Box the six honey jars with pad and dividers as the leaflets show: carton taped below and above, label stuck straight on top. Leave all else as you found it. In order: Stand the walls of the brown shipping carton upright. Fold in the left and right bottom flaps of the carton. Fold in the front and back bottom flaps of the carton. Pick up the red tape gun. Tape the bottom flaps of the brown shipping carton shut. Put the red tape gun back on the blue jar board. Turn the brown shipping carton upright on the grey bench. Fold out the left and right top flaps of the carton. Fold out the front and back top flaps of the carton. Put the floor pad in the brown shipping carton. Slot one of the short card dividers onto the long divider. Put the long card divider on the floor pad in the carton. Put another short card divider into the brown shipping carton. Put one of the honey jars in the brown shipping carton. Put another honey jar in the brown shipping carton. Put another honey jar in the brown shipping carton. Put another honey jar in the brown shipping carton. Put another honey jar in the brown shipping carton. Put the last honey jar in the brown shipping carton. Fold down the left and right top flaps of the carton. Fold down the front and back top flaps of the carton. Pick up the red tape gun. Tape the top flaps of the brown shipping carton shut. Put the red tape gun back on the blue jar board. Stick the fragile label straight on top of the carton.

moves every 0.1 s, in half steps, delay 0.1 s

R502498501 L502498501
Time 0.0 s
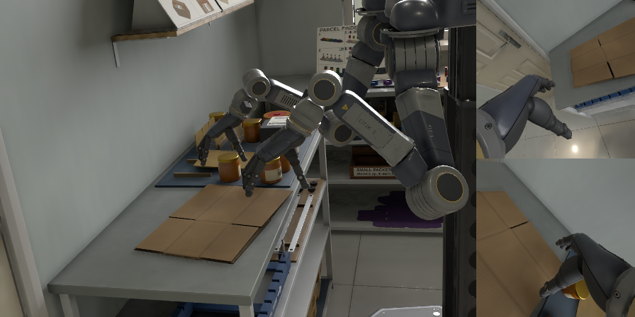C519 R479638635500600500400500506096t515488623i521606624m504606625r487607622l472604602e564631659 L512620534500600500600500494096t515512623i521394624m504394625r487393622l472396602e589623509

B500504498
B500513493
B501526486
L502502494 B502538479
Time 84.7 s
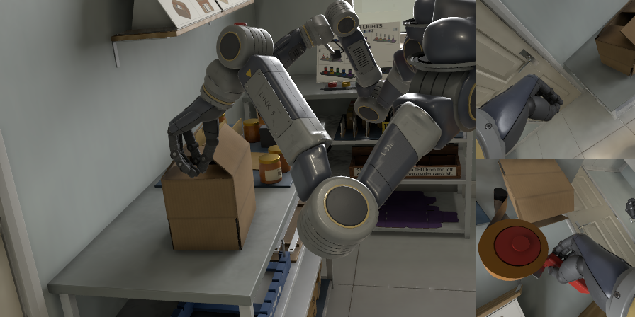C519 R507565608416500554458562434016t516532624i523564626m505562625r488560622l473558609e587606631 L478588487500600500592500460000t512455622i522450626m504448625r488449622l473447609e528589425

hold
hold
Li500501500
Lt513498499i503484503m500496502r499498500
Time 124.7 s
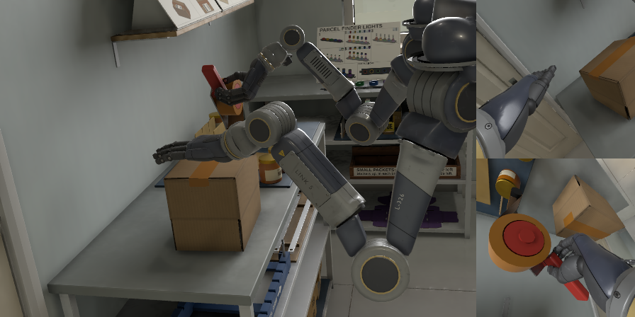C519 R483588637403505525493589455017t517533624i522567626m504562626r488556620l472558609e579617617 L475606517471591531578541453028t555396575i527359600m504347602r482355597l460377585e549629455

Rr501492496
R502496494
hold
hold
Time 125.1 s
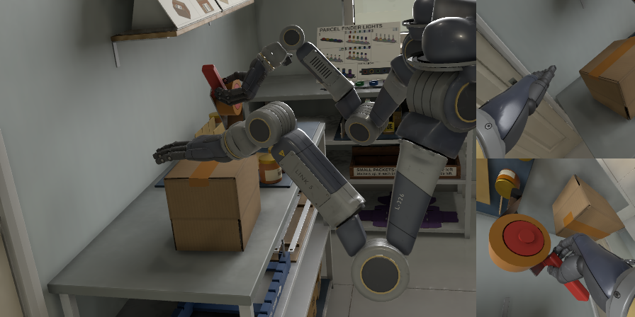C519 R483588636403505525493589455017t517533624i522567626m504562626r488556619l472558609e579617617 L475607517471591531578541453028t555396575i527359600m504347602r482355597l460377585e549629455

hold
L521512536501500506500
L541528574503502509500
R503496499 L550532590502502511500
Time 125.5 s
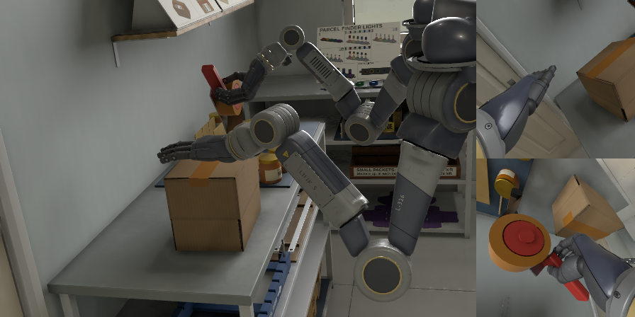C519 R483588636403505525493589456017t517533624i522567626m504562626r488556619l472558609e578617617 L478609523469590532577543453028t555396575i527359600m504347602r482355597l460377585e551630457

L550530590502502511500
L549530587502502511500
L548532586504502512500
L548532586504504512500
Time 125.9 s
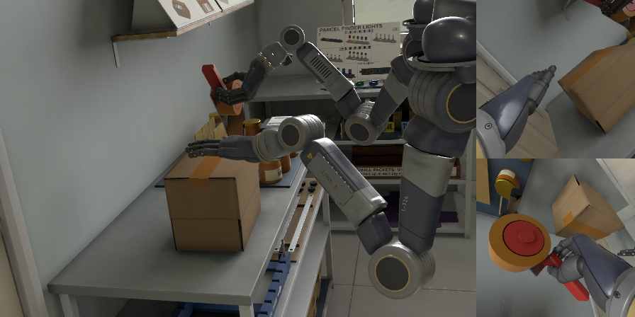C519 R483588636403505525493589455017t517533624i522567626m504562626r488556619l472558609e578617617 L488616543462586533573550453028t555396575i527359600m504347602r482355597l460377585e560635464

L548530586502504511500
L548530586502502511500
L548532586504502512500e491498516
L546532585504502512500
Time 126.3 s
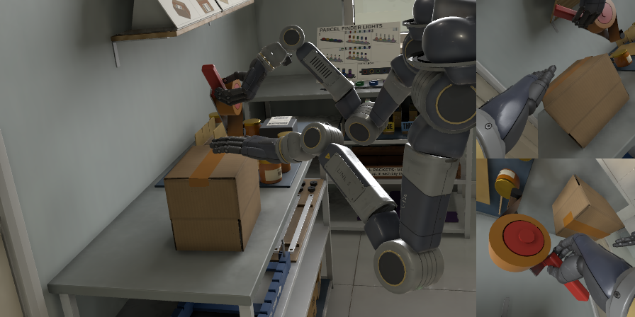C519 R483588636403505525493589455017t517533624i522567626m504562626r488556619l472558609e578617617 L499623563456582536567557452028t555396575i527359600m504347602r482355597l460377585e564637469

L543530578502502511500
Ri497471487r501492495 L525530549502502508500
L503530514
L494532498
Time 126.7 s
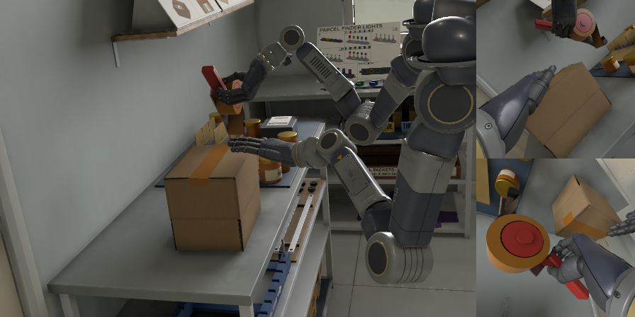C519 R483588636403505525493589455016t517532624i527565626m504561625r488556619l472558609e578617617 L505630577450578537562562452028t556396575i527359600m504347602r482355597l460377585e561636473

Rt496538483i491476490m501496499 L491532496
L491532499
L491532499
Rt497536483i501472488m500495498r501495498 L494532498
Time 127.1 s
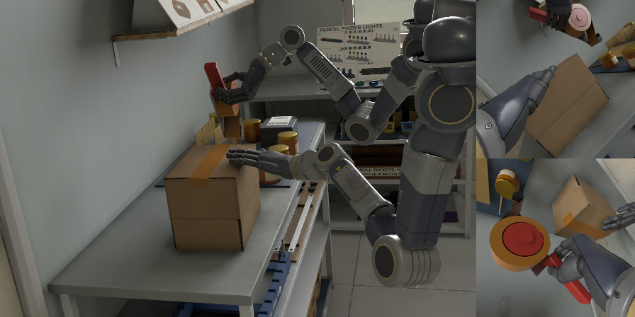C519 R483588636403505525493589455017t517533624i517567626m505562626r488553617l472558609e578617617 L503637577451578538562562452028t556396575i527359600m504347602r482355597l460377585e564637472

L494532498
L497528498
Rt494534483i504469487m501493497 Li500504504r500500499l500503504
Li500504504r500501501
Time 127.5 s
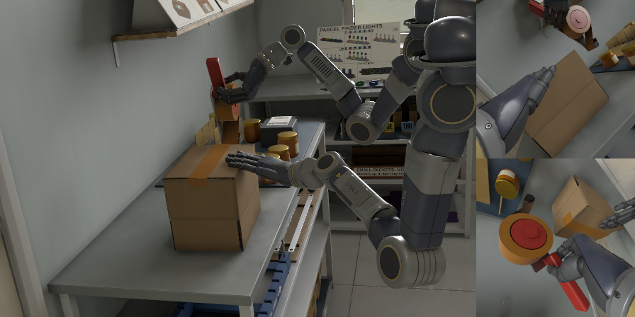C519 R483587636403505525493589456016t518534624i516567626m504562626r488552617l472558609e578617617 L502640578449576539560564453031t556396575i527354594m504347602r483354596l460375582e565637471

Li500505504
Ri497471488m500494498 Li500505505l499503504
R501496498500500500500 Li500506505
Lr500501501l499504505
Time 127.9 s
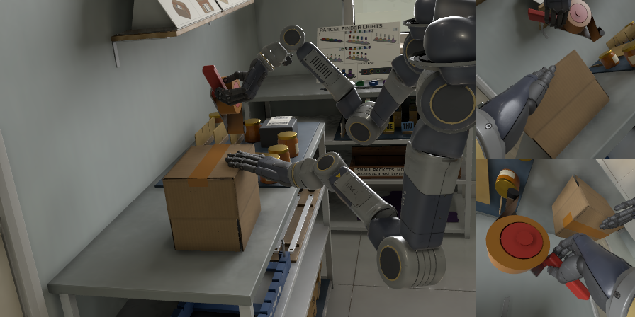C519 R483588636403505525493589455017t516532624i518566626m505562626r488555618l472558609e578617617 L502640578448576539560565453031t556396575i527354594m504347602r483354597l460374582e566637471

R498492492503500499500 Li500504503
R492464458506500499500i505470487m501493497r500497499 Li500504502r500502502l500505507
R487440421508500498500 L501518496498500492500l500506507
R481448397514498497500 Li501504503l500508509
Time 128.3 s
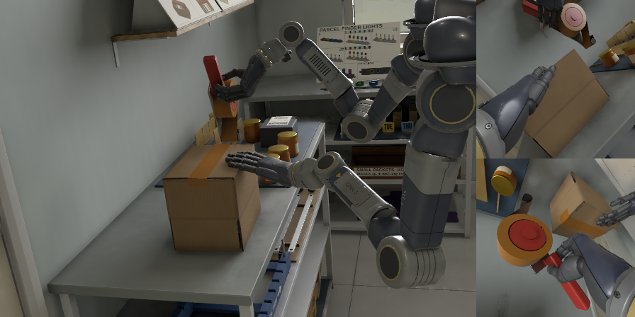C519 R482583630403505525493590456016t517533624i517567626m504562626r488553617l472558609e576615618 L502640578448576538560564453030t556396575i526356594m504346602r482355597l459374581e565637472

R477470388517498497500 Li501503504r500502502l500508509
R478486383518498495500
R479494382518500495500 Li500504505r499502503l500508509
R478498380519498496500 Li500504505r499502503
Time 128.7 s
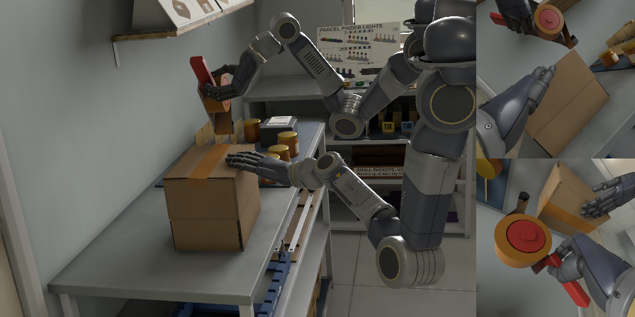C519 R477577606403505524497594467017t517533624i518567626m504562626r488554618l472558609e566610615 L502640578448577538560564452030t556396575i527356594m504347602r483355597l460375582e565637472

R477498378519498496500 Li500504505l500509510
R478496380518498495500 Li500504506r500502502
R478498380518498495500 Ll501509510
R478498380518498495500t494535482m501494497e444466437 Li500506507
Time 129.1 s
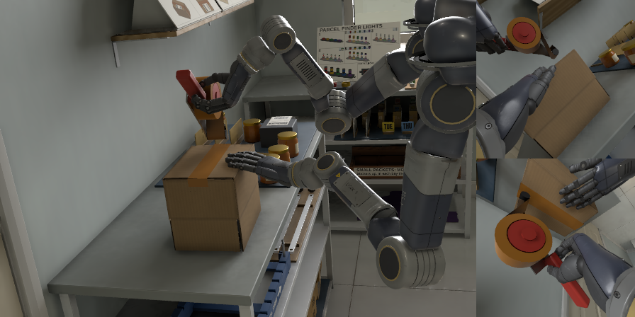C519 R471577579403505524500598480017t517533624i518567626m504562626r488554618l472558609e554604607 L502640577448576538559565452030t556396575i527356596m504347602r482355598l460376583e565637471

R478498380518498495500 Li500505506
R479498382521498495500 L501522498
R478498383521498495500 Li500504505l500509509
R478498383518498495500
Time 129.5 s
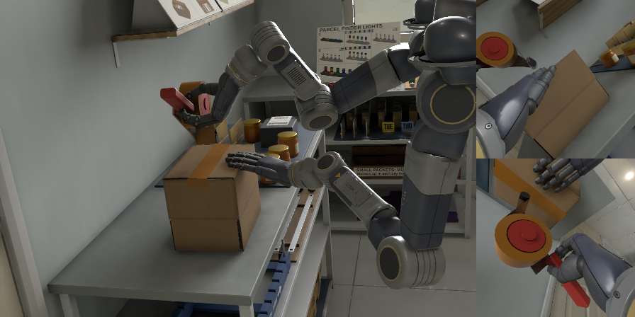C519 R466577553403505524504600493017t517533624i518567626m505562626r488554618l472558609e542596592 L502640577448576538559565452030t556396575i527357597m504347602r482356598l460376584e565637471

R478498383518498495500
R479498382519496496500 Ll500510510
R480502384519496496500 Li500504504
R481520393515498496500
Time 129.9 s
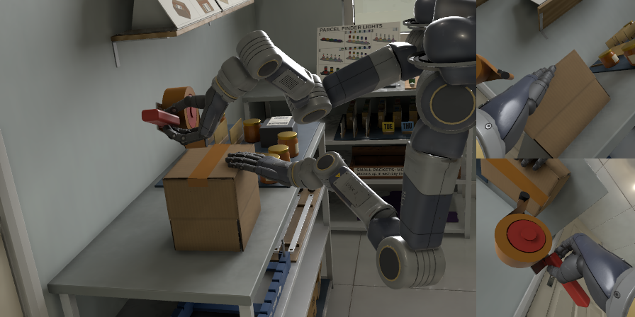C519 R461577526403505523507600507017t517533624i518567626m505562626r488554618l472558609e535585572 L502640577448576538559565452030t556396575i527356597m504347602r482356598l460376584e565637471

R483540404512498496500 Lr500501500
R488560426511498498500 Lr500501500l500511510
R491570450511498498500
R494568477512498496500 Lr500499500l500511510
